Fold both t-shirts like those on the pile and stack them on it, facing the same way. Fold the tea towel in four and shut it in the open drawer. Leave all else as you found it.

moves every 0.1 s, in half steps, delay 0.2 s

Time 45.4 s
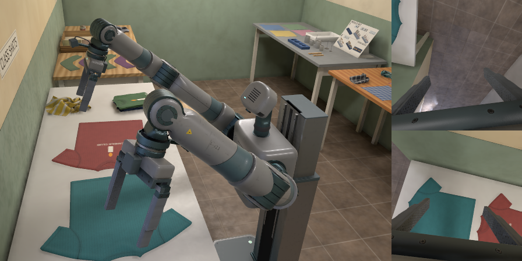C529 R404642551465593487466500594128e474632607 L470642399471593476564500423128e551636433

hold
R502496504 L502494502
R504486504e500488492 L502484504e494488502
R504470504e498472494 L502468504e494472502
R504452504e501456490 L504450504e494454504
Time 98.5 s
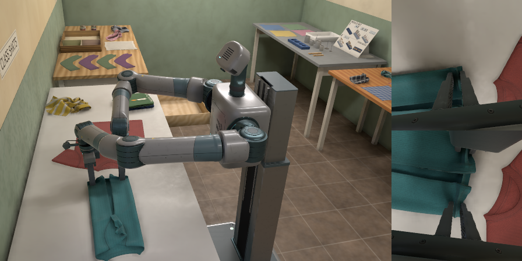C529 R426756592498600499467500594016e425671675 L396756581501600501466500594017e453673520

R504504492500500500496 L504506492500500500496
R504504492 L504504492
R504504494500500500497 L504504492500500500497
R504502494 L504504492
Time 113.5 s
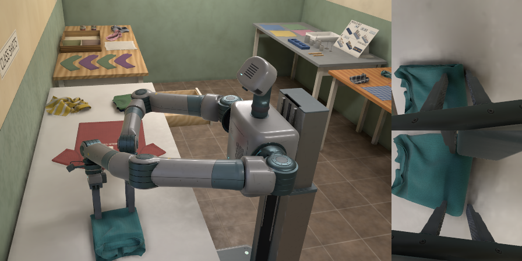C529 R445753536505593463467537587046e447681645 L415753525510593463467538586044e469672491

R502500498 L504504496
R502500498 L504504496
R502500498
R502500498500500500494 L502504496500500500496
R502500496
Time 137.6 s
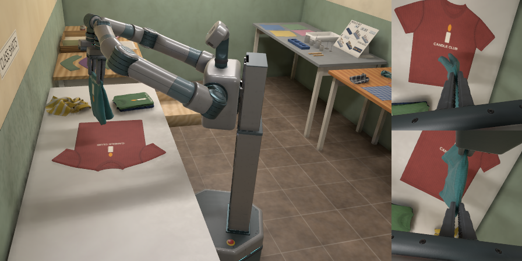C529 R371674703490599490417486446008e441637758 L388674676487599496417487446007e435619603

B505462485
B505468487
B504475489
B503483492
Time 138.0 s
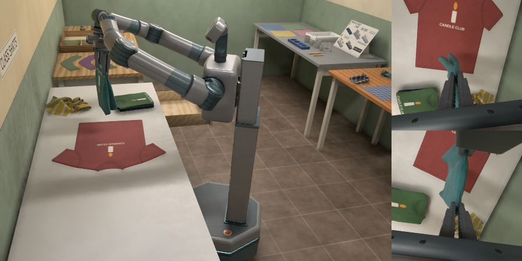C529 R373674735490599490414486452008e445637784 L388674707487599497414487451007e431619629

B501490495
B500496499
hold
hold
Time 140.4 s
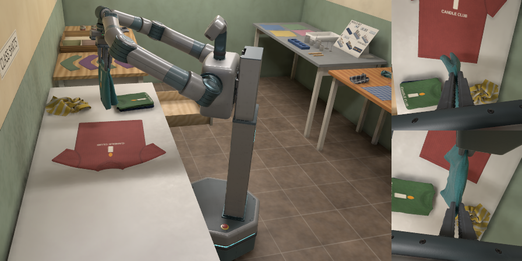C529 R372673752489599492412487454008e447637800 L387674724486599498412487454007e427619646

B530458485
B525466488
B517477492
B507490497
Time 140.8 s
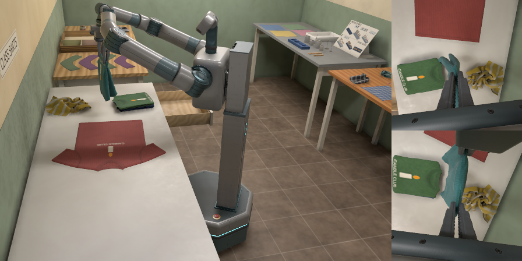C529 R364674784489599491410486459008e442637825 L377675755487599497410487458007e415619672

hold
hold
hold
hold
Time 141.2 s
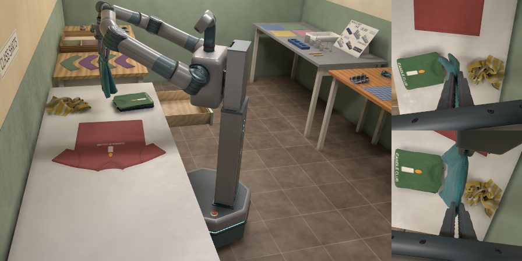C529 R364673788489599491410486459008e440637834 L377674759486599498410487459007e412619680

hold
hold
hold
hold
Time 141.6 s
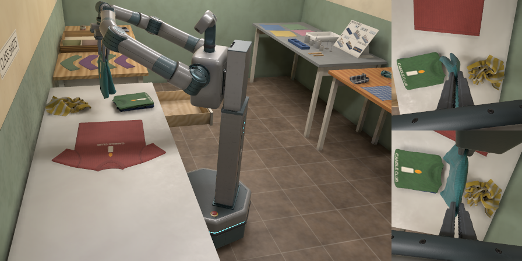C529 R363674789489599491410486459008e440637833 L376674760487599498410487459007e412619680

hold
hold
hold
hold
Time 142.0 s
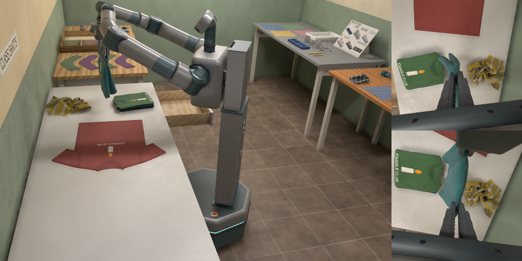C529 R363674788489599491410486459008e440637833 L376674759487599498410487459007e412619680

hold
hold
hold
hold
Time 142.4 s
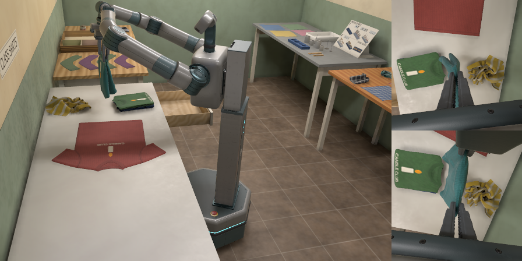C529 R363674788489599491410486459008e440637833 L376674759487599498410487459007e412619680

hold
hold
hold
hold
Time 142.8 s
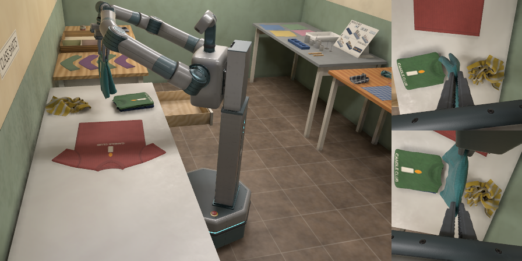C529 R363674788489599491410486459008e440637833 L376674759487599498410487459007e412619680

R494514498498502504500 L494512498498502504500
R486530497496502508500 L486528495496502508500
R482544497495502510500 L480540495495502510500
R482546497496502508500 L480544495495502510500
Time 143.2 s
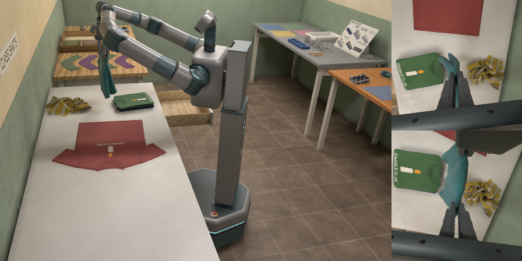C529 R363675788488599491410485460008e440637833 L376675759486599498410486459007e411619680

R486546497498502506500 L486544497496502508500
R492544498498502506500 L492544498
R498548500 L498546498498500504500
R502550502 L502550500500500502500e490522501
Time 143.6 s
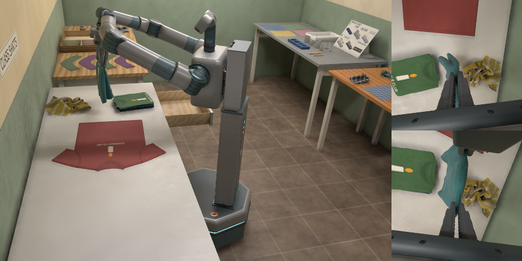C529 R359683787484598489410481461008e440643837 L372683758481598495410480460007e410622680

R508552502 L506550502
R510550503e501530518 L510550503
R514542505 L514542505
R516534507 L516534505
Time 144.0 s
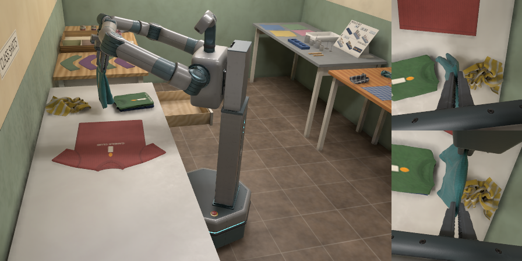C529 R359691788482598489410479461008e440649840 L372691758480598495411479460007e408625680

R523522509 L522520507
R529510512 L527512510
R539504516 L539504516
R549502519 L549502521
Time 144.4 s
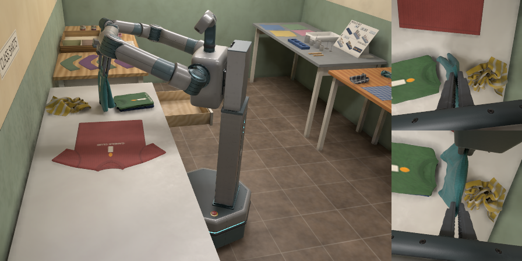C529 R362697789482598489410479461008e441652844 L375697759480598495411479460007e407628680

R557502525 L557500523
R563500526 L563500526
R563500528 L563500526
R561502526 L561502526
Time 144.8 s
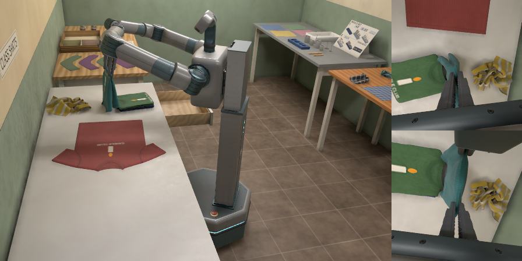C529 R370698792482598489410479461008e444653852 L382698763480598495411479460007e407627682

R557504523e531506546 L559504523e504490528
R555508521498500500500e530508544 L555508521500500502500
R553512521498500502500e533508546 L553514519498500504500
R553518521498500504500e535516548 L551518521498500504500
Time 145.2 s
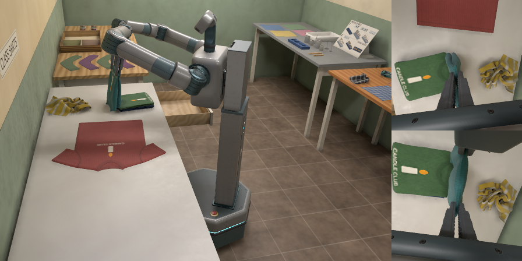C529 R379699797482598489410479461008e450655861 L392699767479598495411479460007e408625686

R551524521498500506500e535526548 L551524521498500506500
R551528521496500508500e539528550 L549526521498500508500
R549530519496500508500 L549530519496502508500
R547530517496500508500 L547530517496502508500
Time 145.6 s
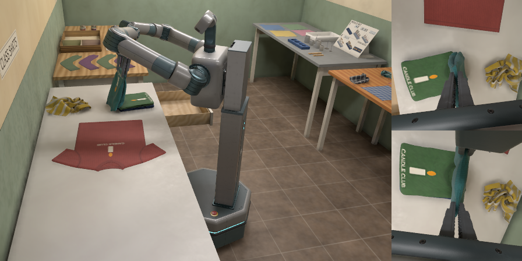C529 R388702800479597487411476461008e456656869 L400702771477597494411476460007e409623691

R533522512498500506500 L535522512498500506500
L520512505
L506504500500500502500
R502498496 L502500496
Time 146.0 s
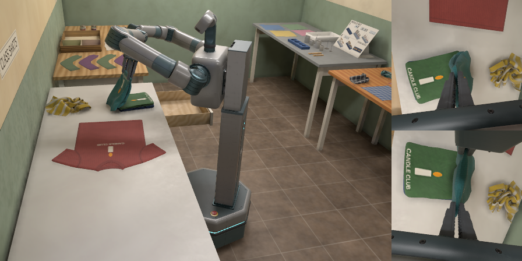C529 R394707803475596485412471462008e463661877 L407706774473596492412472461007e410623698

hold
hold
hold
hold
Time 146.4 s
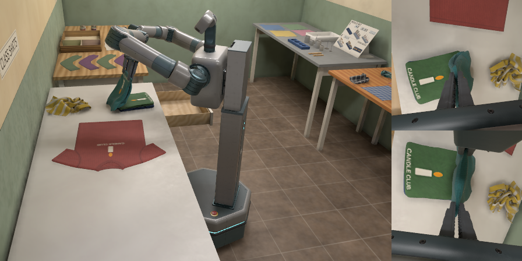C529 R395707803475596485412471462008e463661878 L407707774472596491413471461007e410623699

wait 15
R518512505498500506500 L520512505498500506500
R535528512495500510500 L535526512495500510500
R551540519495500512500 L551538519493500512500
R555542523493502514500 L555542521493500514500
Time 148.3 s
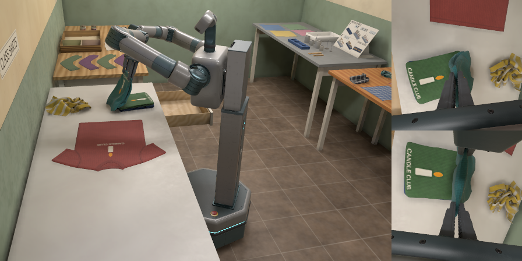C529 R395707803474595485412470462008e464662878 L408707774472595491413470461007e410623699

R553542521493502512500 L553544519495500514500
R549542519493500512500 L549544517495500512500
R545542517495500512500 L545542517495500512500
R543542515495500512500 L543542517495500512500e522510573
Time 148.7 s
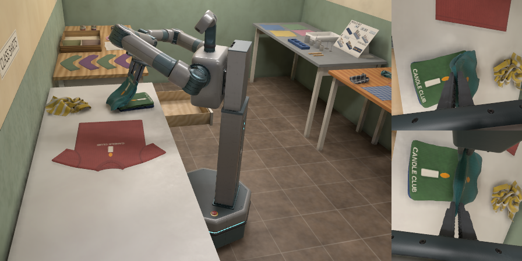C529 R402714807468593482414464463008e473668887 L415713777466593488415464462007e413623710

R541542514495500512500 L541542514495500512500
R541542514495500512500 L539542514495500512500
R539542512495500512500 L537542512495500512500
R535540512495500512500 L535542512495500512500
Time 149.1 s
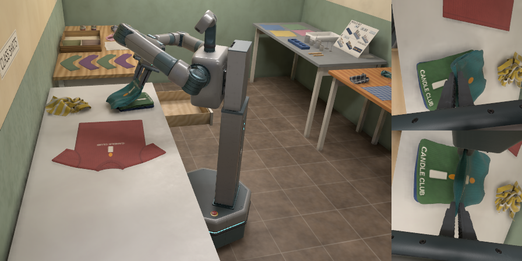C529 R410722810461590479417456465008e483674893 L423722781458590485418456463007e416625722

R533540512495500512500 L533540512495500512500
R531540512495500510500 L531538512495500512500
R529538510495500510500 L529538510495500512500
R528536508495500510500 L528536508495500510500
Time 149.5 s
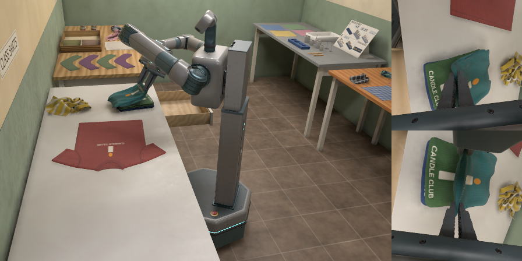C529 R416729813455586477421449466008e493680898 L429729783453586483421450464007e420628734

R526532507495500510500 L526534507495500510500
R524530507495500510500 L522530507497500510500e514538543
R520528505495500510500 L522528505498500508500e508548537
R518528505498500508500 L520528505498500508500e504552532
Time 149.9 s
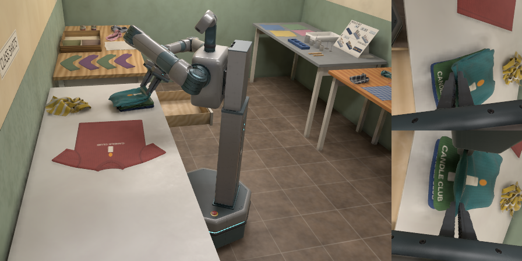C529 R420735814451583475423445468008e502684901 L433735785448583480424445466007e424633744

R518526505498500508500 L518526505498500508500e506546530
R516522505498500506500 L516522505498500508500e512532531
R512514503 L512514501e511518521
hold
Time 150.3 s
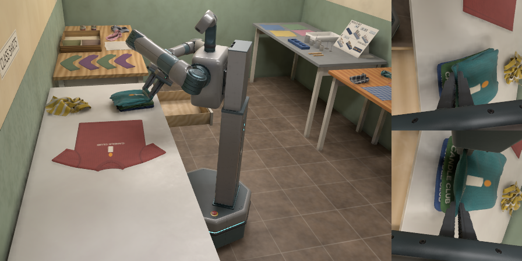C529 R424741816446580473426440469008e509687902 L436741787444580479427440467007e426640749

L502502498
hold
hold
hold
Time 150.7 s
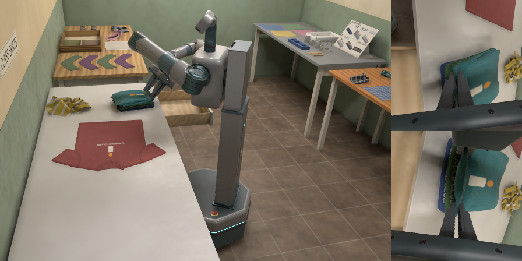C529 R425743816445579472427439469008e512688903 L438743787442578478429438467007e427642752

hold
hold
R498500496
hold
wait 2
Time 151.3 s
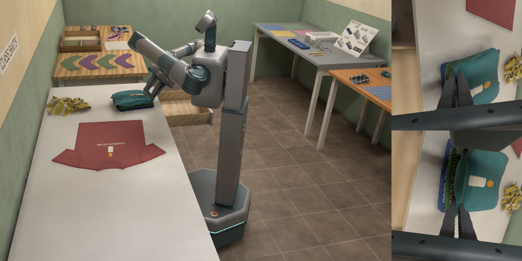C529 R425743816445579472427439469008e512688903 L438743787442578478429438467007e427642752

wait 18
R506492500502500496500 L506494498502502494500
R512488503504500492500 L510490501505502488500
R516486505507500488500 L514488503505500486500
R516490503507500488500 L514490503505500486500
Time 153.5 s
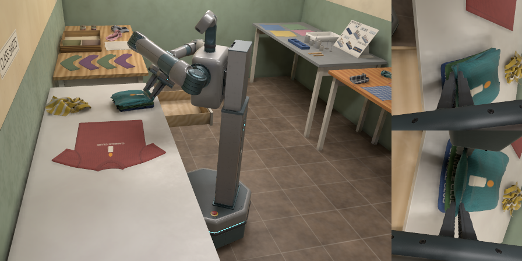C529 R425743816446579472427439469008e512688903 L438743787442579478428439467007e427642752

R516492503505500490500 L514494503505500490500
R514496503504500492500 L514496503504500492500
R512498505502500494500 L514498503502500494500
R512500503502500494500 L514500503502500494500
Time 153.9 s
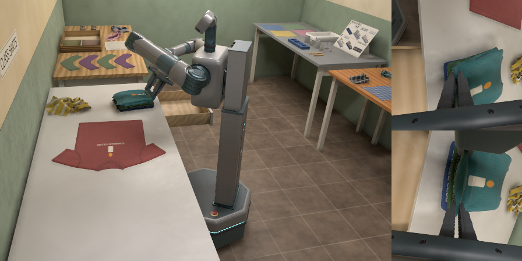C529 R427741817451584475423445467008e510686903 L440741788449584481423446466007e424642748

R512502503 L512502503
R510502503 L510504503
R508502500
hold
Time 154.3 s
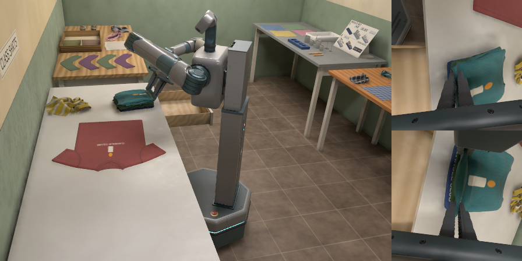C529 R429741818453585476421448467008e509685903 L442741789452586482422448465007e423642747

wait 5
L500498496
hold
hold
hold
hold
R502498498500500500505 L502498498500500500503
